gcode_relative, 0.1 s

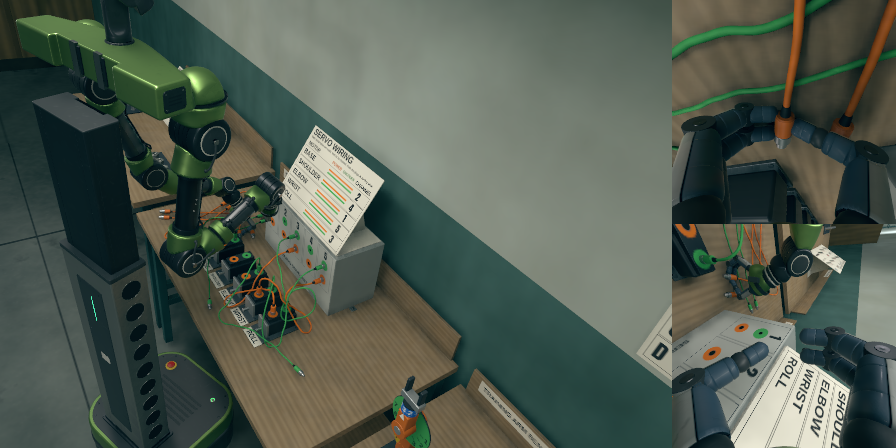R 438 -118 319, 53 71 -46, 16 44 88, 30, tips 0 -24 129, 12 23 130, -12 23 131. L 521 81 0, -13 -8 -99, 72 -70 -4, 12, tips 0 15 127, 12 -14 129, -12 -15 130. Base. Camera -697 -1148 1359, 69 43 -59, 59 -80 11

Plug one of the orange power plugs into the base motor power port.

T1 G91 G1 X0.2 Y0.3 Z-0.1 A0.0 B0.0 C0.0 S30.6
T2 G91 G1 X0.0 Y0.0 Z0.0 A0.0 B0.0 C0.0 S0.0
T2 M100 (thumb) 0.0 -1.1 -0.3
